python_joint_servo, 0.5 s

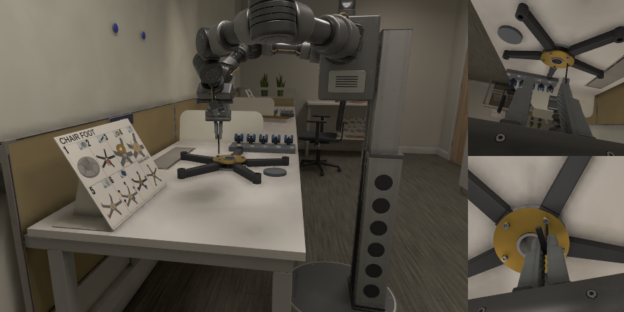R joints 98 2 -128 80 -54 15 -107, 563 -76 157, 0 0 -100, 99 13 0, 5. L joints 100 67 -107 116 -45 29 58, 450 267 306, 0 -71 -71, 100 0 0, 30. Torso joints 794. Base. Camera 142 1365 429, 23 -94 -24, -97 -24 0
right.servo_j([1.718, 0.026, -2.240, 1.393, -0.934, 0.255, -1.872])
right.gripper.move(0.005)
left.servo_j([1.749, 1.174, -1.873, 2.021, -0.779, 0.498, 1.006])
left.gripper.move(0.030)
torso.move(0.794)
base.move(0.000, 0.000, 0.000)

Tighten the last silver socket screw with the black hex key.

right.servo_j([1.668, 0.039, -2.235, 1.378, -0.920, 0.211, -2.108])
right.gripper.move(0.000)
left.servo_j([1.747, 1.174, -1.874, 2.021, -0.777, 0.497, 1.004])
torso.move(0.795)
